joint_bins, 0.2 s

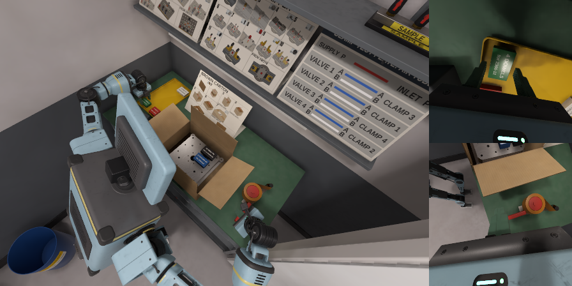R joints 131 75 -79 107 -56 88 118, 439 -321 1137, 12 54 -84, 97 13 22, 0. L joints 109 85 -89 78 -88 84 -82, 420 644 900, 0 -2 -100, 97 25 0, 57. Torso joints 414. Base. Camera 172 -348 2038, 36 35 -87, 82 -56 11

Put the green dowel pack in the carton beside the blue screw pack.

128 128 128 128 128 128 128 0 122 127 125 127 129 119 127 131 128 128 128 128
